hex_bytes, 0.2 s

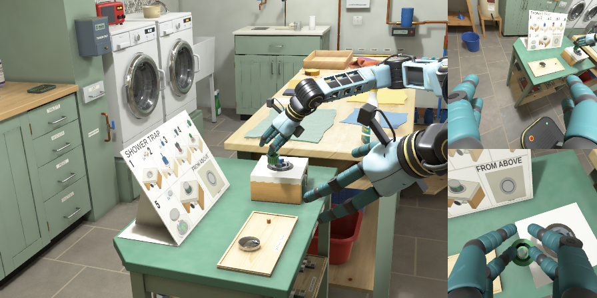R 118 533 1482, -49 80 33, 56 1 83, 13, tips 19 -15 131, 19 15 131, -19 16 131, -19 -15 132. L 168 322 715, -51 54 67, 68 -23 70, 112, tips 19 66 131, 19 -66 131, -19 -66 131, -19 66 131. Base. Camera 726, -1 34 94, 100 4 0

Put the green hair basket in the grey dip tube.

86196D8516F07FC95FE1E8008008008008008008007F47FF80080D7F4800800800800800800000800800800800800800800800800800800800800800800
